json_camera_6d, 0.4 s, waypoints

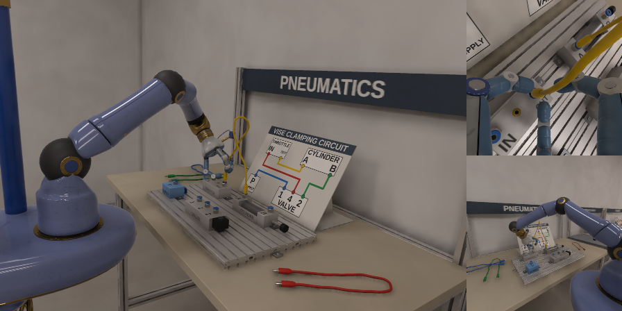R -25 67 1240, 48 85 -20, -60 15 -79, 30, tips 0 -23 133, 19 11 133, -22 12 133. Base. Camera 461, 6 -97 -23
{"arm": {"position": [-0.025, 0.067, 1.240], "rotation": [0.643, -0.500, -0.580, -0.597, 0.147, -0.788], "gripper": 0.030, "thumb": [0.000, -0.023, 0.133], "index": [0.019, 0.011, 0.133], "middle": [-0.022, 0.012, 0.133]}, "base": [0.000, 0.000, 0.000]}

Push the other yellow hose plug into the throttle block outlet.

{"arm": {"position": [-0.029, 0.071, 1.247], "rotation": [0.773, -0.139, -0.618, -0.600, 0.152, -0.785], "gripper": 0.028, "thumb": [0.000, -0.022, 0.133], "index": [0.019, 0.011, 0.132], "middle": [-0.019, 0.011, 0.133]}, "base": [0.000, 0.000, 0.000]}
